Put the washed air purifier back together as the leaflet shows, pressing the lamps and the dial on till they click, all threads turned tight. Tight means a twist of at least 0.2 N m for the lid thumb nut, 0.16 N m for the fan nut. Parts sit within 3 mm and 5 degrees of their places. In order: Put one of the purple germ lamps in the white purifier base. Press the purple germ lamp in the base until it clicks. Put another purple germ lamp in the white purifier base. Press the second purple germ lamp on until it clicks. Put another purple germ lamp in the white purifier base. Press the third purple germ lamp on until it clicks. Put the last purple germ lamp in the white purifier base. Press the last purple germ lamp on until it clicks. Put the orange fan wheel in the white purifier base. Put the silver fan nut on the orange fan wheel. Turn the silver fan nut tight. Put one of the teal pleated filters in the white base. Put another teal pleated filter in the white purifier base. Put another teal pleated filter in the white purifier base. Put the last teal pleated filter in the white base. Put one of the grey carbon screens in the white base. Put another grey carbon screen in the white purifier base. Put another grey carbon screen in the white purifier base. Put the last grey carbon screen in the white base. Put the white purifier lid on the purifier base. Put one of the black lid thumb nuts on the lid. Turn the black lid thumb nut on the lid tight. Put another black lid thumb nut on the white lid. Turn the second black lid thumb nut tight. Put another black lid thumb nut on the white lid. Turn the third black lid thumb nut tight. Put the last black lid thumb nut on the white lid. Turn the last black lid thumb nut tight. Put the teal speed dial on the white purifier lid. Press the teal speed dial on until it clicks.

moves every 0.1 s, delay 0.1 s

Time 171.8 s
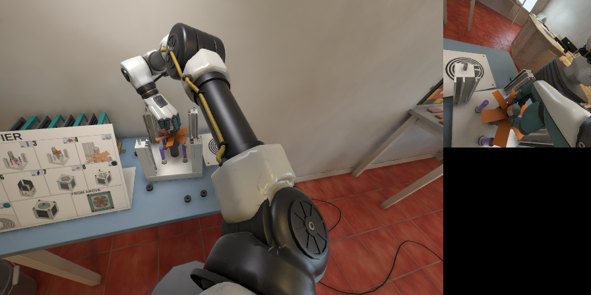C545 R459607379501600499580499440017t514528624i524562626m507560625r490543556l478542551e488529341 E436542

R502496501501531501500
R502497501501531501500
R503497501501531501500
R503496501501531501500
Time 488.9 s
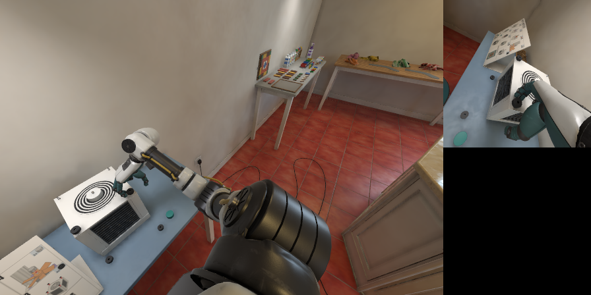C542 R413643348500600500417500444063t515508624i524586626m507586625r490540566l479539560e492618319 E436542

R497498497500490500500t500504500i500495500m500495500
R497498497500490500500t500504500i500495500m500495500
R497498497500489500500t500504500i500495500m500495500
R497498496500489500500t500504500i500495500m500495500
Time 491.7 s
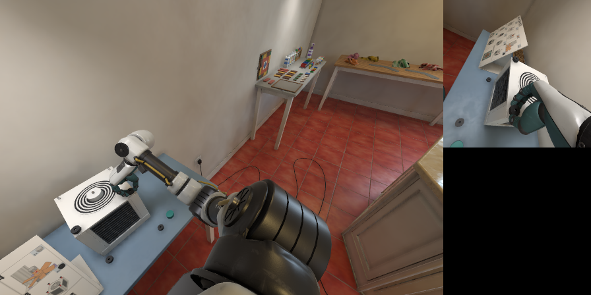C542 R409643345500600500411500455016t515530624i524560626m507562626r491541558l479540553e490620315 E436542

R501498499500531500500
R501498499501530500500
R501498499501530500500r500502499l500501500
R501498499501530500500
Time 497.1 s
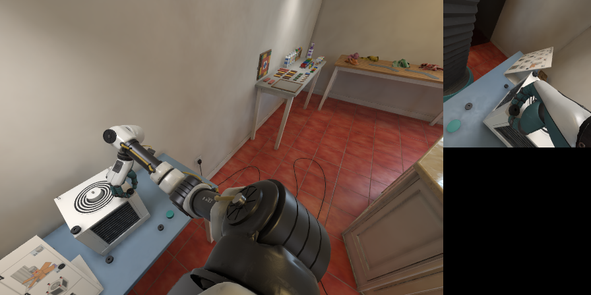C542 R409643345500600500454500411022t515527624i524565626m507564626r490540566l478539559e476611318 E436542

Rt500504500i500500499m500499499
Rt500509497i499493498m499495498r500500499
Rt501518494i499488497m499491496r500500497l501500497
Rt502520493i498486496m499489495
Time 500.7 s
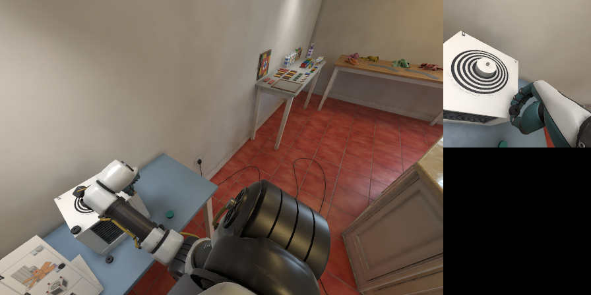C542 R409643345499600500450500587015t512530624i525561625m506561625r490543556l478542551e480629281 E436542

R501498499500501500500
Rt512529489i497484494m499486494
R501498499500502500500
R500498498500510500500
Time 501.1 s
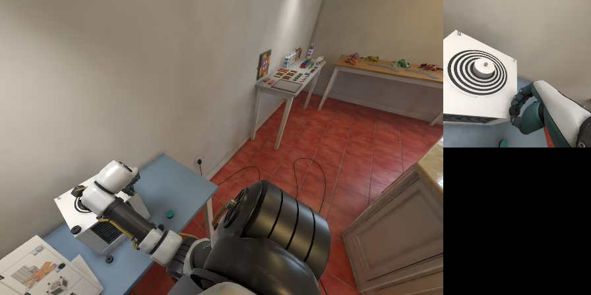C542 R409643345499600499452500588016t512530624i524561625m507561625r490543556l478542551e479629281 E436542

R500498498500517500500
R500498498500513500500t513529488
hold
hold
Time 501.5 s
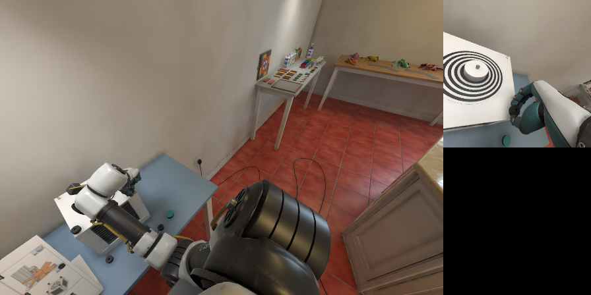C542 R409643345499600499467500594016t512530624i524561625m507562625r490543556l478542551e476628279 E436542

R500498499500511500500
R500498499500519499500
R500498498500514499500t514529488
R500498498500506500500
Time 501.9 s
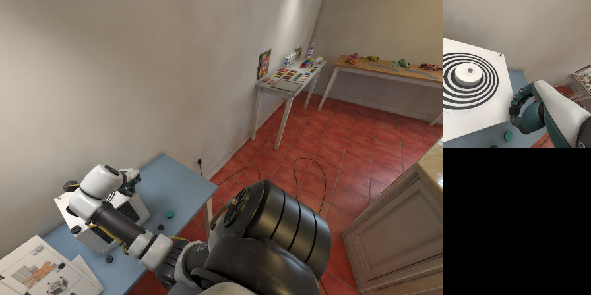C542 R409643345500600499483501598016t512530624i524561625m507562625r490543556l478542551e474626278 E436542

Rt516529487i496483493
hold
R500498499500501500500
R500498498500507500500
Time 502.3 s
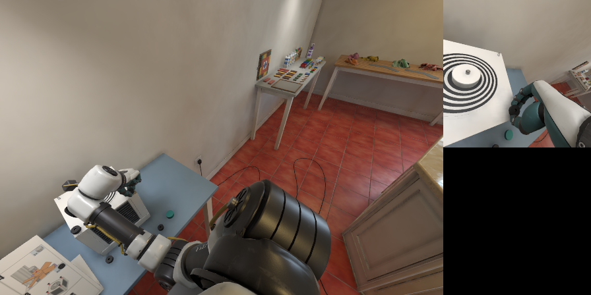C542 R409643345499600499485500599016t512530624i523561625m507562625r490543556l478542551e473626278 E436542

R500498498500513500500
R500498498500510500500
Rt517530487
hold
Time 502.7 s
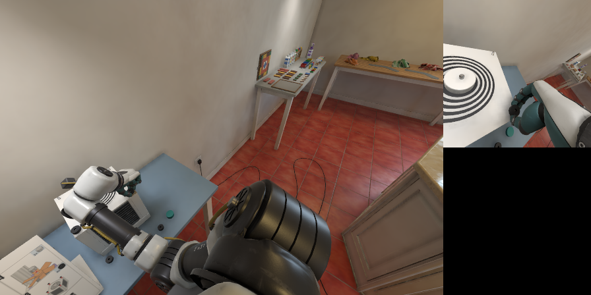C542 R409643345499600500496500600016t512530624i523561625m507561625r490543556l478542551e471625278 E436542

hold
Rt509516495i499491497m499493497
Rt499500500i500499500m500499500
Rt500498500i500502500m500502500
Rt501496500i499504500m500504500
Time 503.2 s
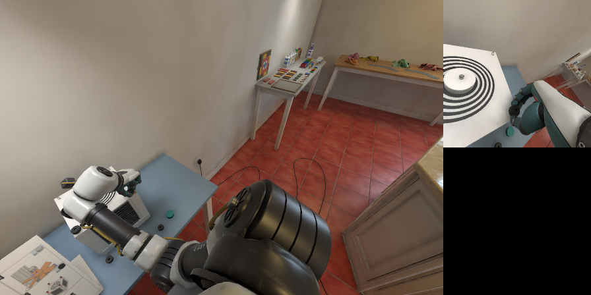C542 R409643345499600500496500600018t510529624i524562626m507563626r490543556l478542551e471625278 E436542

Rt503492500i499510499m500509499r500499502l500499501
R501498499500501500500t503492500i500510499m500509499r500498505l500500503
Rt502497501i501506500m499505500r500499504l500499503
Ri501501500r500498506l501498505
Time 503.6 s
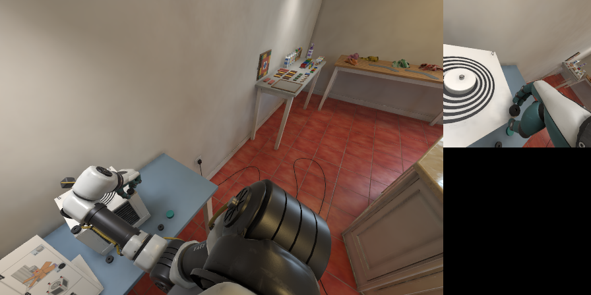C542 R409643345499600499497501600036t513521624i523572625m507572625r490542559l478541553e471625278 E436542

R500499499t501502500r500499505l501498504
Rt501501500i500499500m500499500r500499505l500500503
Rr500500502l500500502
Rr500500501l500500502
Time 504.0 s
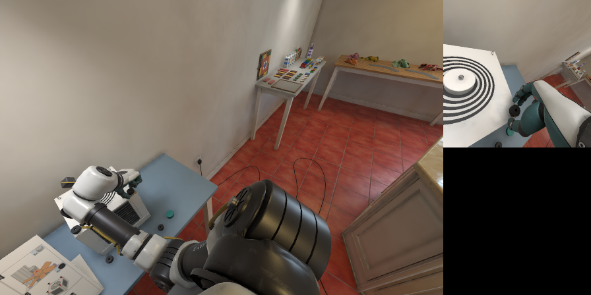C542 R409643345499600499498501600034t515522624i524572625m506572625r490540565l478540558e471625278 E436542

R501494498
R501487499
R501477499500497500500
R502468498500492499500
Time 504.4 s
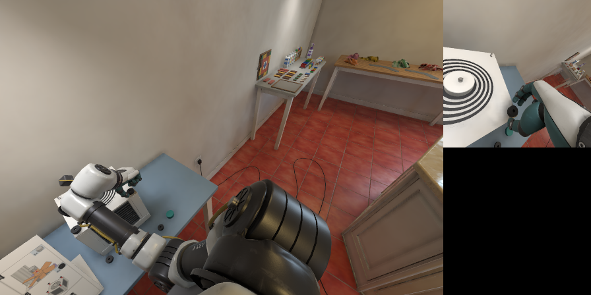C542 R409640345499600499497501600034t515522624i524571625m506571625r490540566l478539559e470624278 E436542

R505467497500487500500
R510477496500483500500
R513490495500481500500
R515499495500481500500
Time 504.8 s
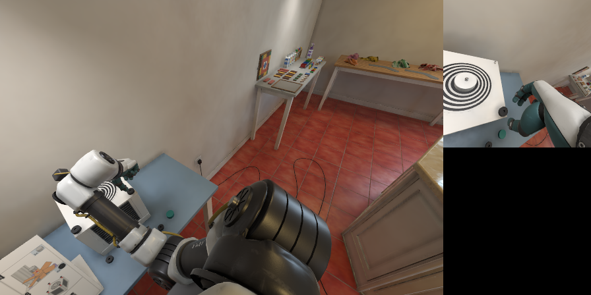C542 R412629344500600499476501597034t515522624i524571625m506571625r490540566l478539559e470624280 E436542

R516505495500481500500
R517510494500480500500
R518514494500480500500
R519517494501481500500
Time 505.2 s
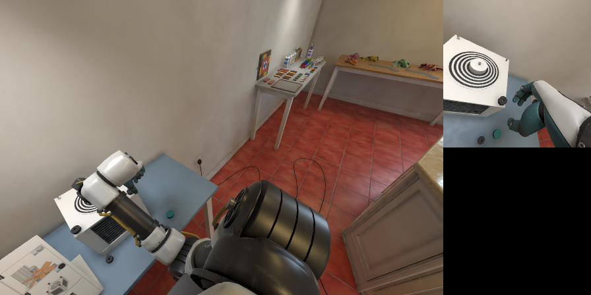C542 R419632342500600499449501586034t515522624i524571625m506571625r490540566l478539559e480629281 E436542

R522523492501481500500
R525532491500481500500
R523537490500481500500
R516538489500481500500
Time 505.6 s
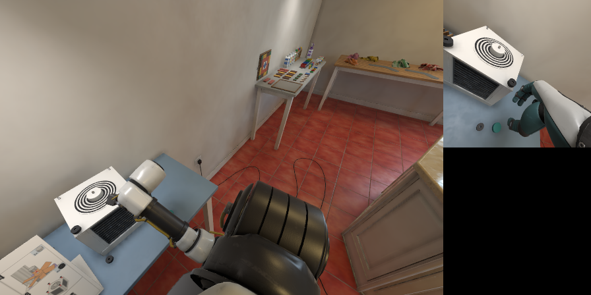C542 R429645340501600500426500568034t515522624i524571625m506571625r490540566l478539559e500635284 E436542

R507536488500481500500
R500534488500481500500
R496533489500481500500
R495532491500481500500
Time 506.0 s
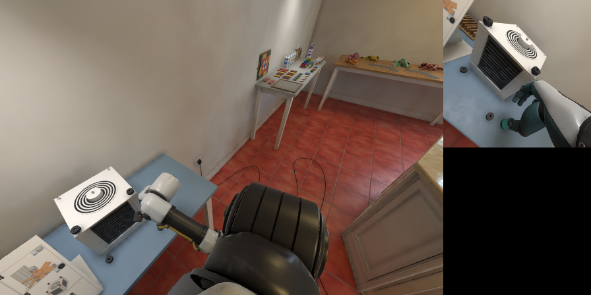C542 R431660335501600500410500544034t515522624i524571625m506571625r490540566l478539559e515636284 E436542

R496533493500481501500
R497534495500482501500
R498528497500485500500
R499519498500490500500
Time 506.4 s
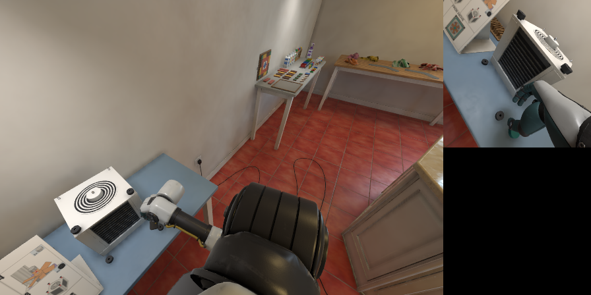C542 R430675332500600500402500517034t515522624i524571625m506571625r490540566l478539559e519636286 E436542

R499510499500495500500
hold
hold
R500499499
hold
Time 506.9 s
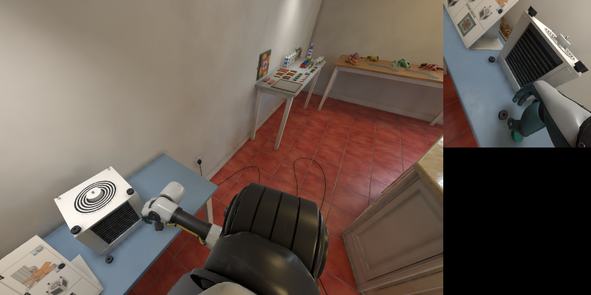C542 R430680332500600500401500511034t515522624i524571625m506571625r490540566l478539559e519635287 E436542

R500499499
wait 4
R500503499t500496500i500504500m500504500
R500508499
R501516499
R500520499
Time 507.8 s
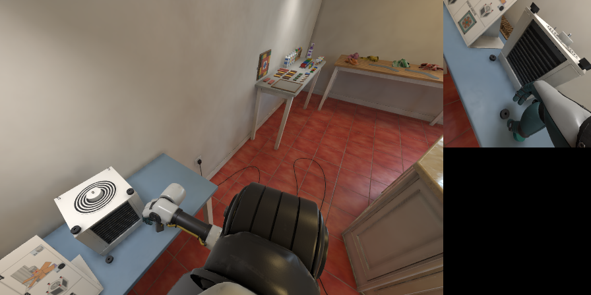C542 R430682332500600500401500511040t515519624i524575625m506575625r490540566l478539559e519635287 E436542

R500523498
R499521499
R500517499
R500511499
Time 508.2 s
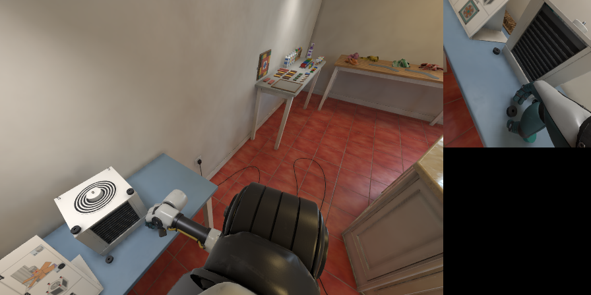C542 R430692332500600500401500511042t515519624i524575625m506575625r490540566l478539559e518636285 E436542

R500505499
hold
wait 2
Rt500506500i500496500m500495500
hold
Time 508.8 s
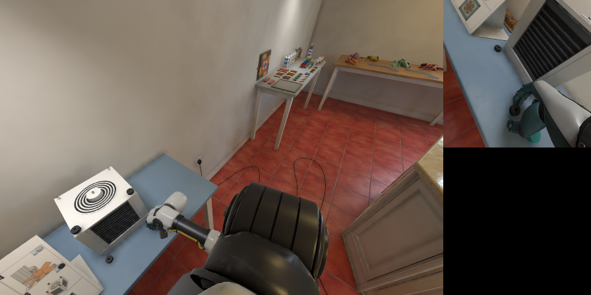C542 R430695332500600500401500511042t515519624i524575625m506575625r490540566l478539559e518636285 E436542

Rt500506500i500496500m500495500
Rt500505500i500496500m500495500
Rt500504500i500496500m500495500
Rt500504500i500496500m500495500
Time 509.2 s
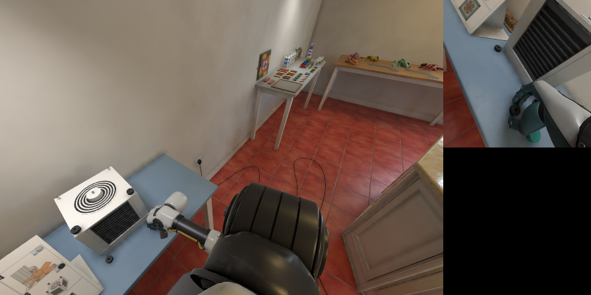C542 R430695332500600500401500511029t515526624i524570625m506569625r490540566l478539559e518636285 E436542

Rt500504500i500496500m500495500
Rt500504500i500496500m500495500
Rt500499500i500496500m500500499
Ri500496500m500501499
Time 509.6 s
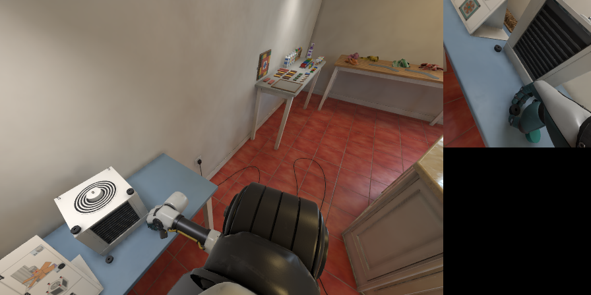C542 R430695332500600500401500511021t515529625i524565625m506564626r490540566l478539559e518636285 E436542

Ri500495500
Rt500505499i500500499m500499500
Rt501510498i500499499m500496499r500500499l501500499
Rr500500497l501500497
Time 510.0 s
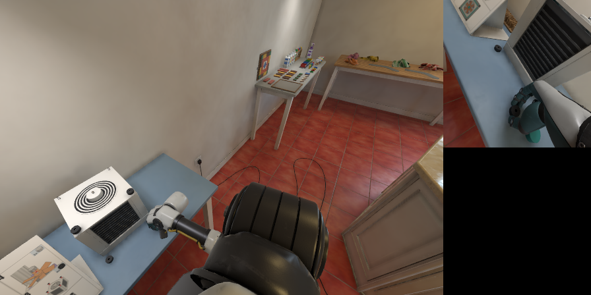C542 R430695332500600500401500511021t515527625i524562625m506565625r490540566l478539559e518636285 E436542

Ri499497499
Rt501508498i499496499m500495499r500500497l501500497
Rt501510497i499495499m500495498r500500497
Rl500500498
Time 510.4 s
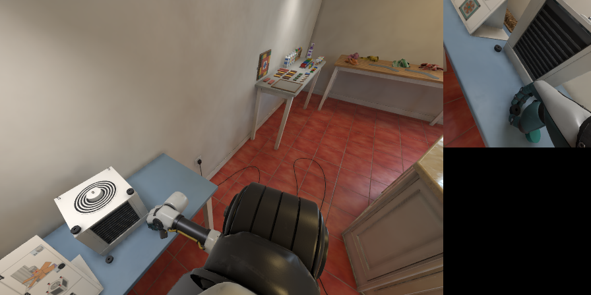C542 R430695332500600500401500511018t515530624i524563625m506564625r490540563l479539556e518636285 E436542

Rm499495498r500500497l500500498
Rm499494498l500500498
Rr500501497l500501498
Rt501510497l500501498
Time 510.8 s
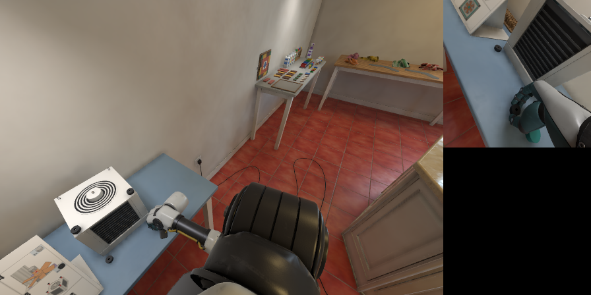C542 R430695332500600500401500511018t515531624i524563625m506564625r490540559l479540554e518636285 E436542

R499495499t501511497
R499489499500499500500i499495498r500501499l500501499
R501479503500498500500l500501499
R502467508500496500500m500494498r499501499
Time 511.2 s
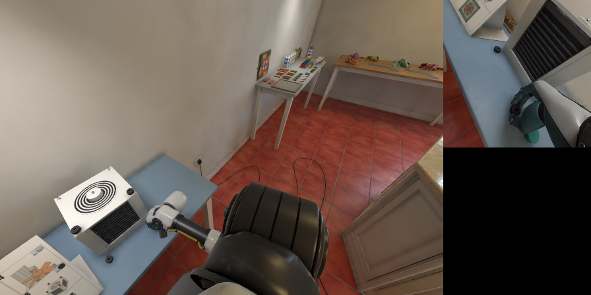C542 R430693332500600500401500510018t515531624i524563625m506564625r490541557l478541552e518636285 E436542

R504460516500493500500t500512497r499501499
R506458525500490500500i499494499
R507458532500487500500t500513496m500493497r500501499
R507459534499485500500t501513496
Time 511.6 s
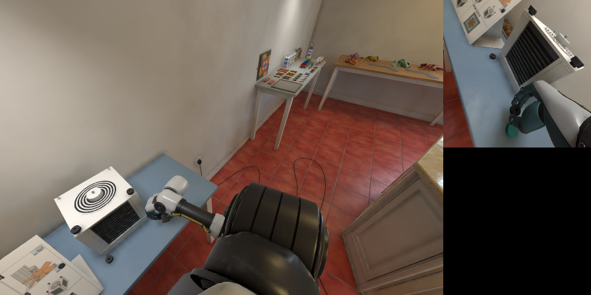C542 R432677339500600501400500500018t515531624i523563625m506564625r490542556l478542551e523632298 E436542

R506460534499484500500i499494498
R505460533500483500500
R504458532500483500500
R503457530500485500500
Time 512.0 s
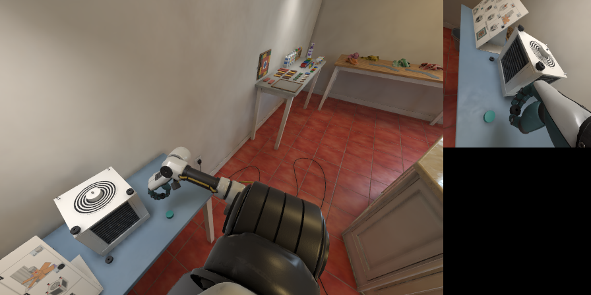C542 R435660354500600501403500476017t515530624i523562625m506564625r490543556l478542551e526619321 E436542

R502455528500487500500
R501454526500488500500
R500454524500490500500
R500456522500491500500
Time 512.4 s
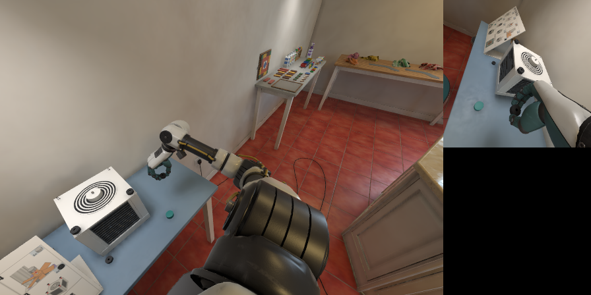C542 R436642366500600501410500457017t515530624i523562625m506564625r490543556l478542551e521606335 E436542

R500465517500493500500
R500475511500495500500
R500486505500497499500
R500493501
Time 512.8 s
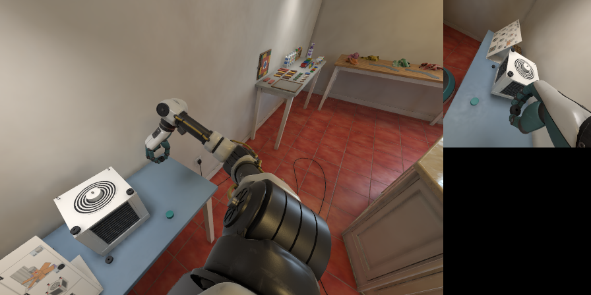C542 R436627374499600500415500447017t515530624i523562625m506564625r490543556l478542551e514599340 E436542

hold
hold
B501500503
B503499514
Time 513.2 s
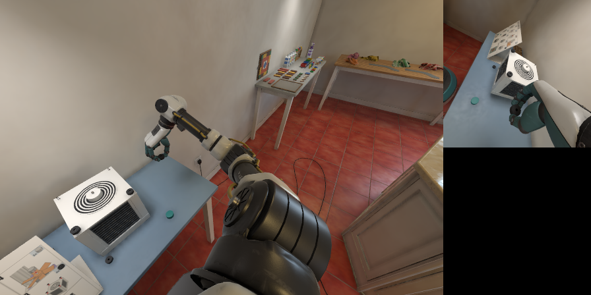C542 R436626375500600501416500446017t515530624i523562625m506564625r490543556l478542551e512599341 E436542

B506498528
B509498542
R498500500 B512498554
B515498563
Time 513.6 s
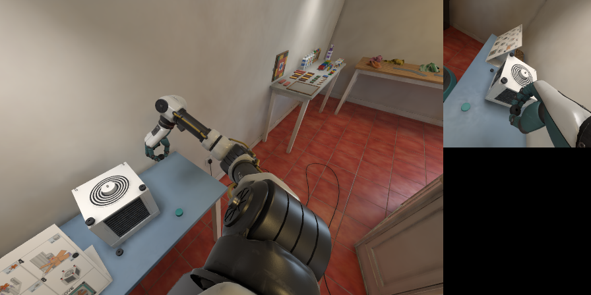C542 R436626375500600501416500446017t515530624i523562625m506564625r490543556l478542551e514599340 E436542

B516497568
B516497571
B516497571
B515497568
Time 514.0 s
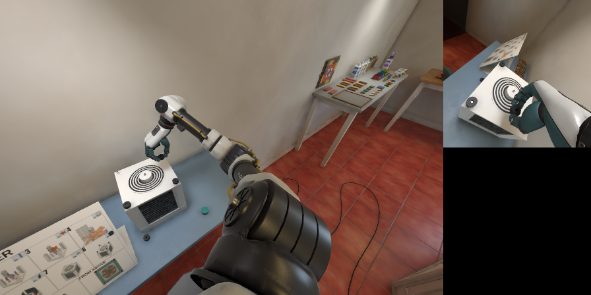C542 R436626375500600500416500446017t515530624i523562625m506564625r490543556l478542551e516599339 E436542

B513498561
B511498551
R502497497500500501500 B509498539
B506499525
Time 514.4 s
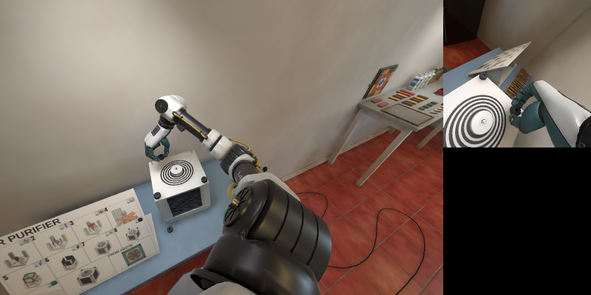C542 R436626375500600500416500446017t515530624i523562625m506564625r490543556l478542551e515599340 E436542

R502498499 B502500511
hold
hold
hold
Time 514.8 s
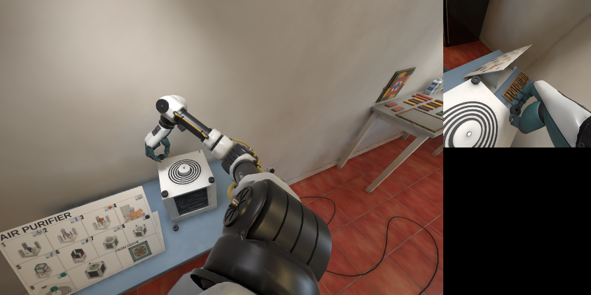C542 R436626375500600500416500446017t515530624i523562625m506564625r490543556l478542551e513599341 E436542

hold
hold
hold
hold
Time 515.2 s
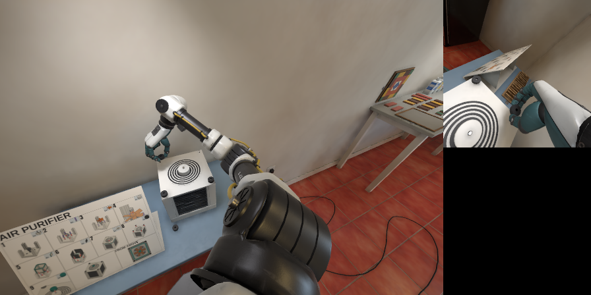C542 R436626375500600500416500446017t515530624i523562625m506564625r490543556l478542551e513599341 E436542

hold
R498500502
R494502507
R487506514
